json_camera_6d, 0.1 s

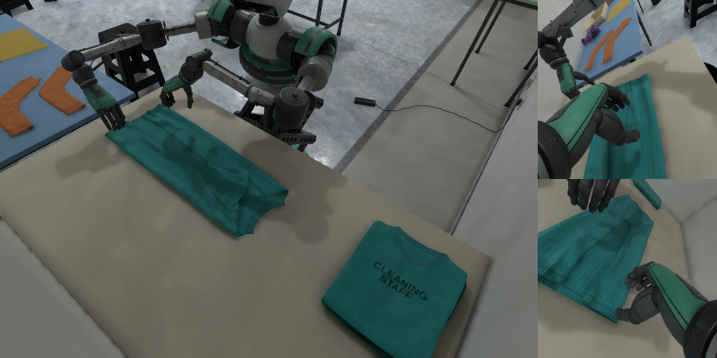R -548 -209 1182, -5 65 76, 78 49 -37, 52, tips 15 13 125, 21 80 125, 4 81 126, -13 81 122, -28 83 110. L -322 -277 1212, -4 66 75, 95 26 -18, 53, tips 15 -13 124, 21 -81 125, 4 -81 125, -12 -81 121, -27 -84 109. Base. Camera 852, 5 -66 -75
{"right": {"position": [-0.548, -0.209, 1.182], "rotation": [0.618, -0.573, 0.539, 0.785, 0.495, -0.374], "gripper": 0.052, "thumb": [0.015, 0.013, 0.125], "index": [0.021, 0.080, 0.125], "middle": [0.004, 0.081, 0.126], "ring": [-0.013, 0.081, 0.122], "little": [-0.028, 0.083, 0.110]}, "left": {"position": [-0.322, -0.277, 1.212], "rotation": [0.312, -0.707, 0.635, 0.949, 0.258, -0.180], "gripper": 0.053, "thumb": [0.015, -0.013, 0.124], "index": [0.021, -0.081, 0.125], "middle": [0.004, -0.081, 0.125], "ring": [-0.012, -0.081, 0.121], "little": [-0.027, -0.084, 0.109]}, "base": [0.000, 0.000, 0.000]}

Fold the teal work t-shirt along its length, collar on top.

{"right": {"position": [-0.548, -0.206, 1.185], "rotation": [0.618, -0.573, 0.538, 0.784, 0.495, -0.374], "gripper": 0.052, "thumb": [0.015, 0.013, 0.125], "index": [0.021, 0.081, 0.125], "middle": [0.004, 0.081, 0.126], "ring": [-0.013, 0.081, 0.122], "little": [-0.027, 0.083, 0.110]}, "left": {"position": [-0.348, -0.292, 1.237], "rotation": [0.418, -0.674, 0.610, 0.908, 0.341, -0.244], "gripper": 0.054, "thumb": [0.015, -0.012, 0.124], "index": [0.021, -0.081, 0.125], "middle": [0.004, -0.081, 0.125], "ring": [-0.012, -0.081, 0.121], "little": [-0.027, -0.084, 0.109]}, "base": [0.000, 0.000, 0.000]}
